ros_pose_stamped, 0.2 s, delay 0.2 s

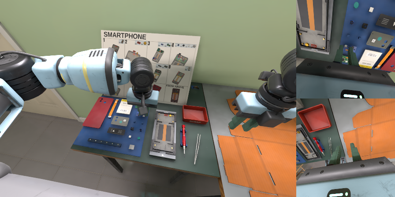R 436 -242 118, 0 0 -100, -1 -100 0, 30. L 500 73 28, 0 0 -100, 2 100 0, 16. Base. Head 9 49. Camera 222 12 443, 65 10 -75, 15 -99 0
right_pose: {position: {x: 0.4357, y: -0.2423, z: 0.1179}, orientation: {x: -1.000, y: 0.007, z: -0.002, w: 0.001}}
right_gripper: {position: 0.0299}
left_pose: {position: {x: 0.4995, y: 0.0735, z: 0.0277}, orientation: {x: -0.010, y: -1.000, z: 0.001, w: 0.001}}
left_gripper: {position: 0.0164}
base: {forward: 0.0000, left: 0.0000, turn_left: 0.000}
head: {pan: 0.152, tilt: 0.849}

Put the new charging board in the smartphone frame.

left_pose: {position: {x: 0.4996, y: 0.0734, z: 0.0218}, orientation: {x: -0.010, y: -1.000, z: 0.000, w: 0.000}}
left_gripper: {position: 0.0169}
base: {forward: -0.0001, left: 0.0000, turn_left: 0.000}
